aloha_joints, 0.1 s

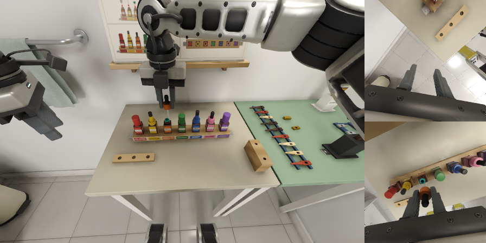R joints 108 4 -95 79 -71 90 -102, 431 47 161, -1 0 -100, -8 -100 0, 24. L joints 111 78 -89 125 107 -105 -8, 320 310 171, 0 0 -100, -84 -54 0, 39. Torso joints 367. Base. Head 0 45. Camera 122 0 392, 71 0 -71, 0 -100 0
[1.933, 1.357, -1.545, 2.187, 1.862, -1.834, -0.133, 0.36, 1.892, 0.075, -1.661, 1.376, -1.237, 1.573, -1.776, 0.22, 0.367, 0.000, 0.000, 0.000, -0.003, 0.785]

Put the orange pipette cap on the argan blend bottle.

[1.933, 1.358, -1.545, 2.187, 1.862, -1.833, -0.134, 0.36, 1.885, 0.056, -1.659, 1.344, -1.247, 1.567, -1.798, 0.00, 0.367, 0.000, 0.000, 0.000, -0.004, 0.785]
